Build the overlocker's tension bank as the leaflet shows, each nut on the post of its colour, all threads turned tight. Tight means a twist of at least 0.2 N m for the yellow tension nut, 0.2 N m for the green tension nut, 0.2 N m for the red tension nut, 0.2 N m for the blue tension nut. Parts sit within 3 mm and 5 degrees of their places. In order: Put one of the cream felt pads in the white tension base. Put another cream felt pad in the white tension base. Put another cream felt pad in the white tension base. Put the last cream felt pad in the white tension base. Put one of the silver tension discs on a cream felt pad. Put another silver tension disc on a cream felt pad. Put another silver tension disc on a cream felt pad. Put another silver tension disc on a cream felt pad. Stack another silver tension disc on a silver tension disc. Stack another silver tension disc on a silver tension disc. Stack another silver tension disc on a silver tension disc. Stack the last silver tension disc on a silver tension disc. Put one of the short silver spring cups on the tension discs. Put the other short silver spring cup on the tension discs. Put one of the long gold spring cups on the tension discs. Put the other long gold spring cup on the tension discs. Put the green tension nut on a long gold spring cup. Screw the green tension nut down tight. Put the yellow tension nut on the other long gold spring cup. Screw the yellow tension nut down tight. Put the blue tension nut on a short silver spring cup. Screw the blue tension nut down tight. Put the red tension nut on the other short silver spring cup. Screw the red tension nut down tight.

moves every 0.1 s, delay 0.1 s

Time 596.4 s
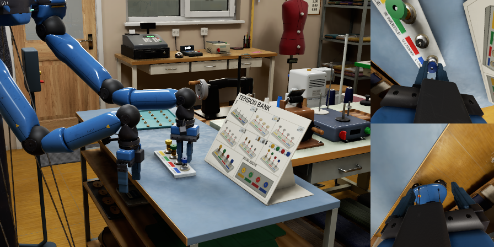C518 R457660579500600500474500403094e382625587 L501657627500600500597500474024e430601663

L500499500500542500500
L500499500500551500500
L500499500500552500500
L500499500500552500500
L500499500500553500500
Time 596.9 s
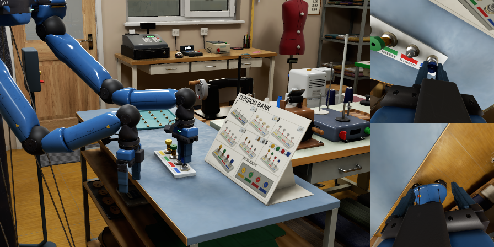C518 R457660579500600500474500403094e382625587 L501657627500600500555500417024e430601663

L500499500500553500500
L500499500500552500500
L500499500499552500500
L500499500499552500500
L500499501500553500500
